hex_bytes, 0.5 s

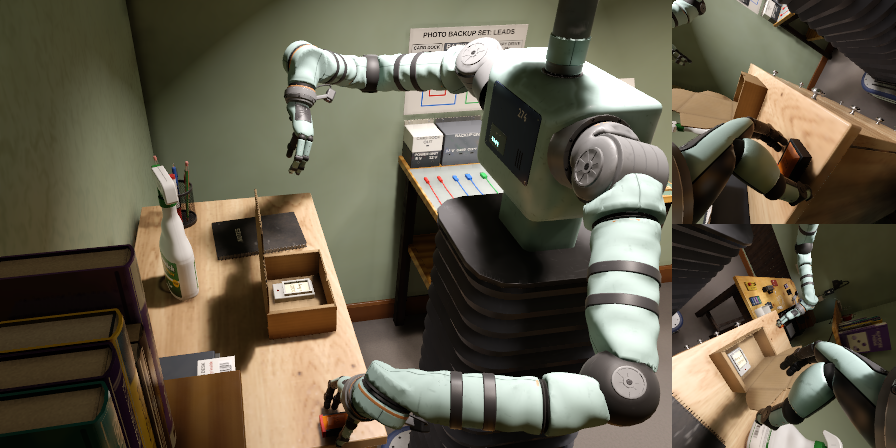R -82 521 1046, -33 94 -6, 25 3 -97, 58, tips 13 4 105, 18 74 106, 3 74 105. L 9 759 590, -34 94 -6, 17 0 -99, 58, tips 13 -4 105, 18 -75 105, 4 -75 105. Base. Camera 773, 1 54 84, 100 -1 0

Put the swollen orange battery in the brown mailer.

8017FC80080080080047C8008008008008008008008008008007FB7FD800800800B8B8017368017FC8B48018008BF802800800800
